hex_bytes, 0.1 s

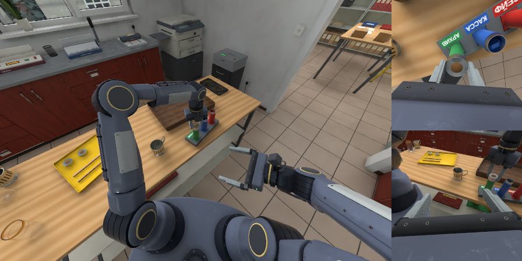R 118 444 208, -82 36 44, 42 -12 90, 110. L 1 549 482, 0 100 0, 96 0 27, 44. Base. Camera 686, 0 78 63, 100 0 0

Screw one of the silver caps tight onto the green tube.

8008008008008008000008008008007FF801A3DB0F800800800
